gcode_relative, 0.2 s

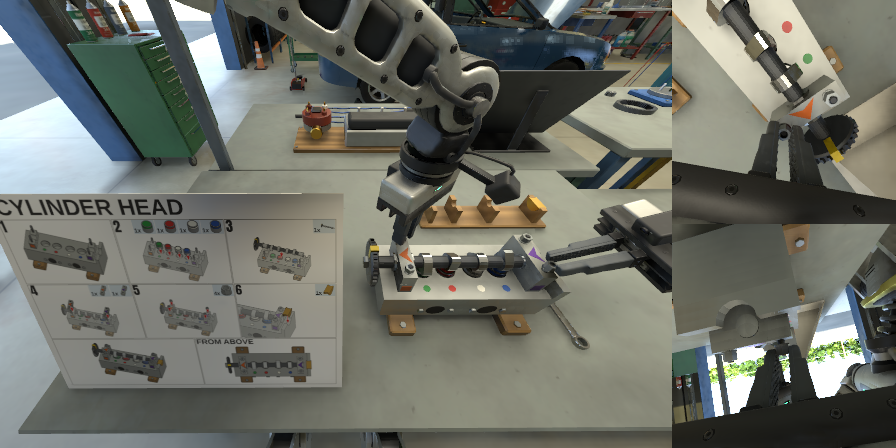R 303 -331 152, 0 88 -47, -100 1 0, 12. L 360 -111 150, 0 0 -100, -65 76 0, 13. Base. Head 0 47. Camera 120 0 430, 68 0 -73, 0 -100 0

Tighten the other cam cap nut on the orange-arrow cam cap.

T1 G91 G1 X0.0 Y0.0 Z0.0 A0.0 B0.0 C0.0 S0.3
T2 G91 G1 X0.0 Y0.0 Z0.0 A0.0 B0.0 C0.0 S0.0
